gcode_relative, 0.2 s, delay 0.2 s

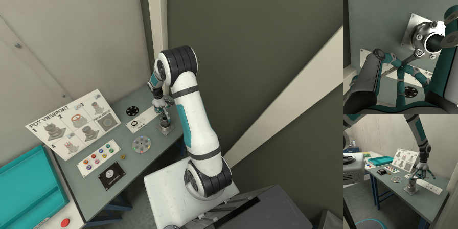R 598 -29 115, -4 -12 -99, 24 96 -13, 8, tips 0 -12 132, 110 -36 130, 7 10 132, -7 10 132, -110 -36 130. Camera 11 157 885, 55 -24 -80, -40 -92 0

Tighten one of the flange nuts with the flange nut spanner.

G91 G1 X0.4 Y-1.0 Z0.1 A-0.1 B0.0 C-0.5 S0.0
